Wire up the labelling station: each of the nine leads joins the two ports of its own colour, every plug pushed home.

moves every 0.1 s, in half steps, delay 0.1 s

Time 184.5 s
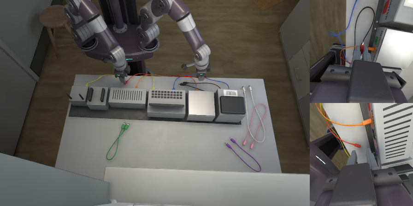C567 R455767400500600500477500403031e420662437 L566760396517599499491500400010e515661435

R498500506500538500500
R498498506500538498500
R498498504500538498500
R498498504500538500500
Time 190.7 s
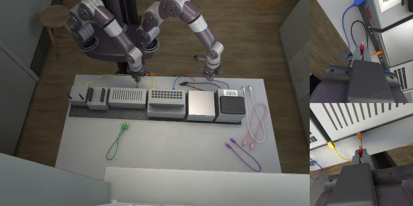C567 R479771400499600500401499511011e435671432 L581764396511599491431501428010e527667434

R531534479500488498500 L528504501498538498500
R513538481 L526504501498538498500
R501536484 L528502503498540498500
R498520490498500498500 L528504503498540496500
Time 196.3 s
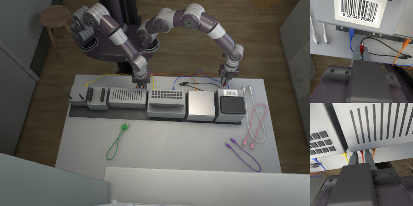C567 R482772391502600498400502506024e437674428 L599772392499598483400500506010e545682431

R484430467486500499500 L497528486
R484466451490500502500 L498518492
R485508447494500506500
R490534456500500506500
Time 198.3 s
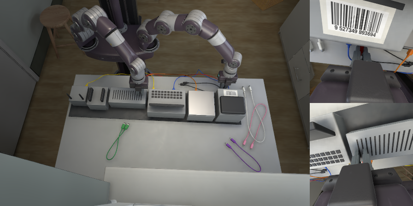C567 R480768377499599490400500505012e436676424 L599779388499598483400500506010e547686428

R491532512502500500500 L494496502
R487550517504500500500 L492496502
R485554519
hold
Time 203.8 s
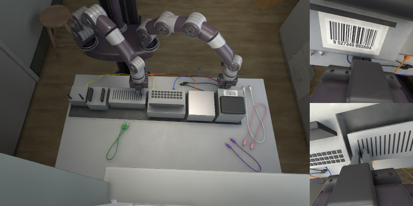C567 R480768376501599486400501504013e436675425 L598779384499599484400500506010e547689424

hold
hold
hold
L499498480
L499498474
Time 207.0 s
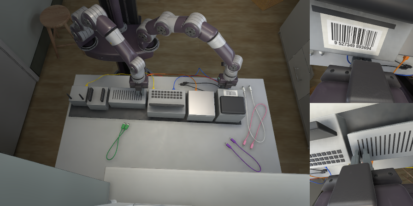C567 R480768376500599486400501504013e436675424 L598779383498599484400499505010e547689425

L501500472498500498500
L501500470
hold
hold
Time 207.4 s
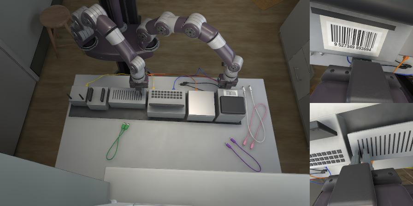C567 R480768376500599485400501504013e436675424 L598779383498599486400499505010e548689424

L501500486
L502498500
L500498500
hold
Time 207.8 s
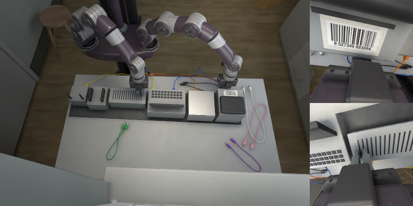C567 R480768376500599486400501504013e436675425 L598779383499599483400500505010e547688425

hold
R494528506 L498496498498500500513
R496512504 L500496498
R496494506
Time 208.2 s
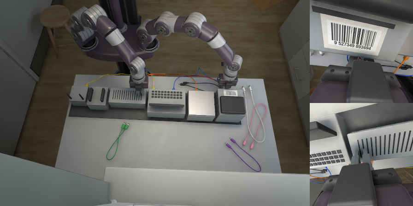C567 R480768376500599487400501504013e436675424 L599779383499599483400500505023e547688425

R499478520 L498498500
R502464540
R501460562
R502466576
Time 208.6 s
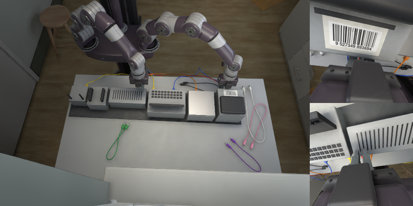C567 R481762384501599488400501505013e434670430 L599779383499598483400500505023e547688425

R501474568
R500482548
R499490524
R498496508
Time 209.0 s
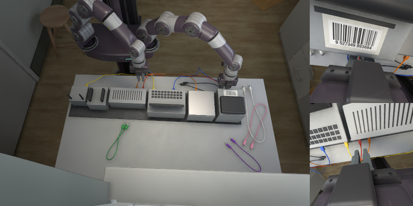C567 R481758394501599487400501505013e431666437 L599779383499598483400500505023e547688425

hold
hold
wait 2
R498500500
hold
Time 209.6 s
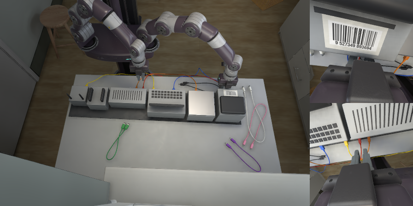C567 R481758394501599488400501505013e431666437 L599779383499598483400500505023e547688425

hold
hold
R486502505502512498517 L498478508498500496500
R476504509502524496500 L497458516498502494507
R469504512502532496500 L477446523498506492500
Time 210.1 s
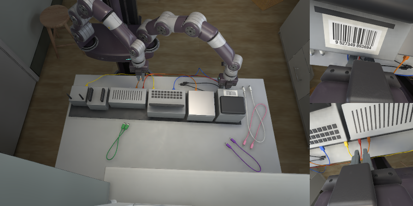C567 R480759395501599489401502511030e430666437 L599776384500598482400501505023e545684427

R467504512504534496500 L455446526500514492500
R467506512504536496500 L431460525504524494500
R466506510504536498500 L411480520508532496500
R466504510504536498500 L403490517508534496500
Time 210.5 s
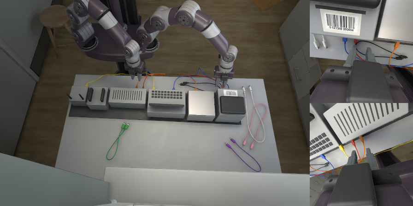C567 R473760397501600491407504536030e426664438 L588767389503598482402507518030e534672431

R466504510502536496500 L401492517508536498500
R467506512502536498500 L399492519508536498500
R467506512504536498500 L399492519510536498500
R468504510504536498500 L401494517510536500500
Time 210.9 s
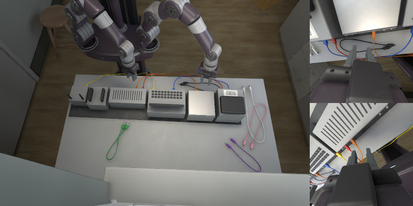C567 R466761399501600493420505560030e422662439 L567765393503599487410508543030e520664435

R466504510504538498500 L401492517508538500500
R467504512502538498500 L401492517508538500500
R467506512502536498500 L399492517508536500500
R466506510504534498500 L401492519508536502500
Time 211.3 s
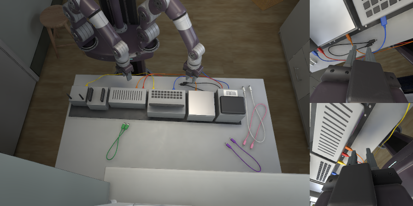C567 R459762401501600494440505580030e418661441 L546764396502600493426506566030e508659439

R466506510504536500500 L401492519508536502500
R469504512502536500500 L407494516508536502500
R467504512502536500500 L413494514506532502500
R466504510504536498500 L430494511504526504500
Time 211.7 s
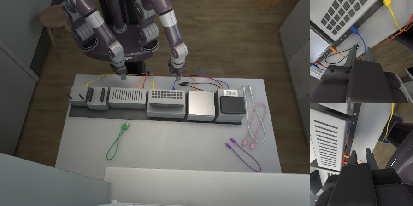C567 R452764403500600497464503593030e415660442 L526763399501600498445502584030e498657445

R466506510504536500500 L452494508504518504500
R466506510502536500500 L476498505
R468506510502536500500
R472504509502532500500 L498498500
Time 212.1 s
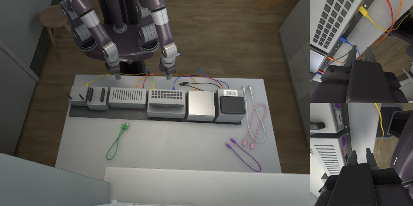C567 R445765405501600499491501600030e412659443 L518762401500600500455500589030e496656446

R476502507502526502500 L498498500
R486502505502514502500
R496500502
R498498500500500500500
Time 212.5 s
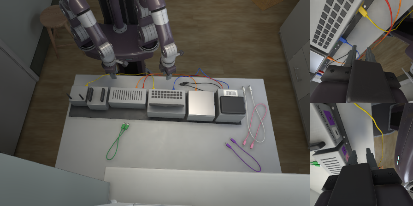C567 R441766406500600500506500600030e411659444 L518762401500600500454500589030e496656446

R498498500
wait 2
L498498500
L498498498
hold
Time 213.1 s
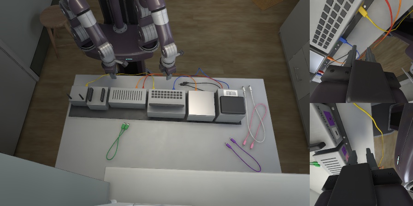C567 R441766406500600500506500600030e411659444 L518762401500600500454500589030e496656446

hold
hold
B500502500
B500509500
B500518500
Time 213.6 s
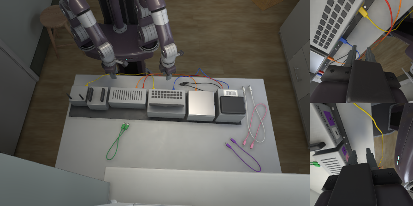C567 R441766406500600500506500600030e411659444 L518762401500600500454500589030e497656446

B500528500
B500537500
B500545499
B500552499
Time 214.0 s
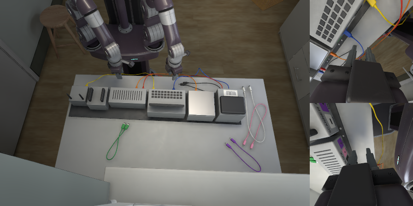C567 R452766406500600500506500600030e422659443 L528762400500600500455500589030e508656446

B500557499
B500562500
B500566500
B500569499
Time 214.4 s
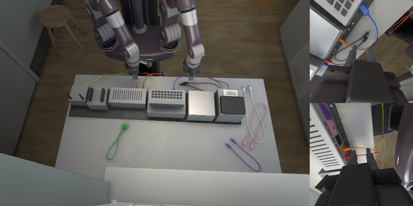C567 R480766405500600500506500600030e453659442 L556762399500600500455500589030e539656444

B500570499
B500569500
B500567500
B500563499
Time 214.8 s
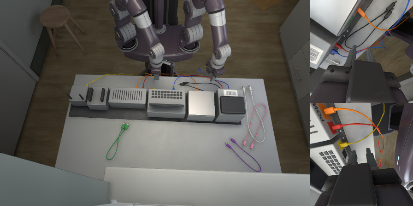C567 R507766404500600500506500600030e476659442 L583762398500600500455500589030e562656444

B500560499
B500554499
B500547500
B500540500
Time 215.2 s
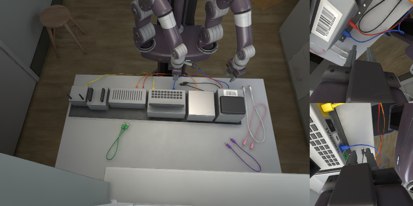C567 R535766402500600500507500600030e507659440 L612762397499600500455500589030e593656442

B500531500
B500523500
B500513500
hold
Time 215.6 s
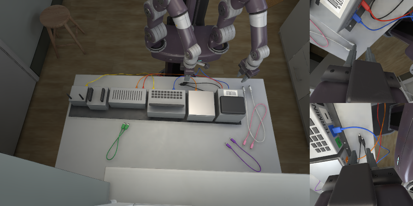C567 R548766402500600500507500600030e517659440 L624762396499600500455500589030e603656442

hold
hold
hold
hold
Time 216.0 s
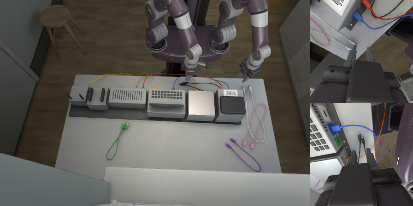C567 R547766402500600500507500600030e517659440 L624762396500600500455500589030e603656442

R492520504500494500485
R482542507500488500500
R474558509500484500500
R472564509500484500500
